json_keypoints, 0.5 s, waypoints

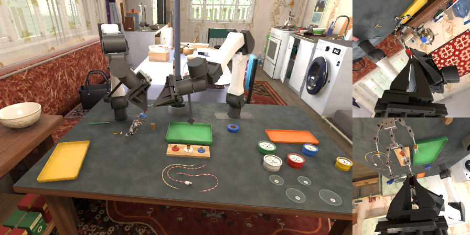R 320 -148 182, -2 66 -75, -100 4 5, 12. L 323 -101 196, -3 -97 -24, 66 -20 72, 4. Camera 1042 -73 527, -88 6 -47, 6 100 1
{"right": {"points": [322.1, -227.7, 271.8, 336.0, -149.0, 180.8, 304.2, -147.9, 182.5]}, "left": {"points": [327.3, 15.2, 223.9, 331.4, -103.7, 204.3, 315.2, -98.9, 186.7]}}

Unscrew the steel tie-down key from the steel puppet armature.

{"right": {"points": [322.3, -228.2, 271.8, 331.4, -150.1, 180.5, 309.7, -149.2, 181.6]}, "left": {"points": [327.1, 14.5, 221.5, 332.3, -102.4, 193.0, 312.4, -102.1, 195.2]}}
